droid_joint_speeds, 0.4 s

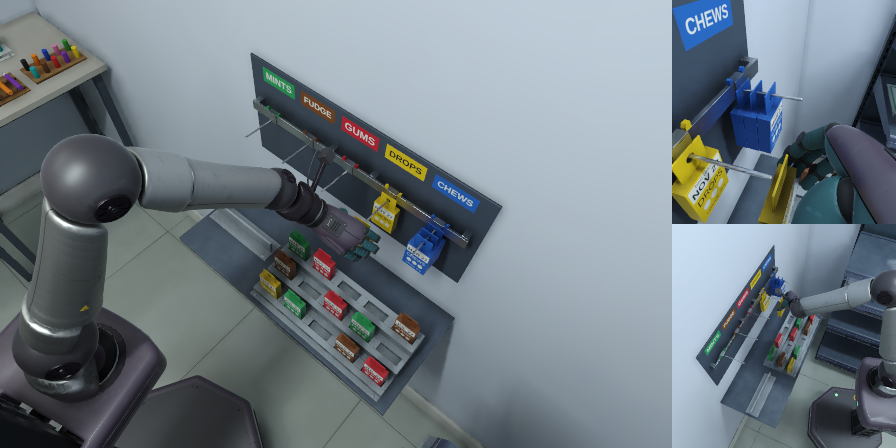R joints 38 29 14 106 96 -36 -23, 525 -327 325, 52 -14 -84, -26 -97 0, 53, tips 15 13 124, 21 81 125, 4 82 125, -12 75 122, -28 78 109. Torso joints 792. Base. Camera 6 -471 1144, 52 20 -83, 42 -91 4

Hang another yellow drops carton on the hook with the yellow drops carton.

[-0.06, 0.28, 0.05, -0.44, 0.19, -0.16, -0.25, 0.61, 0.002, 0.003, 0.000, 0.000, 0.000, 0.000, -0.002, -0.003, 0.000, 0.000, 0.000, 0.000, 0.000, 0.000, 0.000, 0.000, 0.000, 0.000, 0.000]
